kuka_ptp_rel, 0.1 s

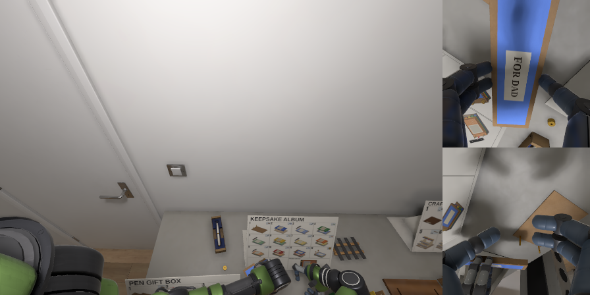R joints 37 -14 97 45 -91 99, 326 -291 108, -13 22 -97, -68 -73 -7, 36, tips 0 -27 130, 12 26 130, -12 26 131. L joints -60 6 77 4 -110 8, 277 -123 93, 13 -18 -98, -60 77 -22, 58, tips 0 37 145, 12 -37 146, -12 -38 146. Torso joints 831. Base. Camera 114 15 1043, 72 15 -67, 20 -98 0

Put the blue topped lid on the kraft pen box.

R: GRIP(36.0)
L: PTP_REL {A1 2.15, A2 -0.12, A3 0.50, A4 2.64, A5 0.24, A6 4.44}
L: GRIP(42.9)
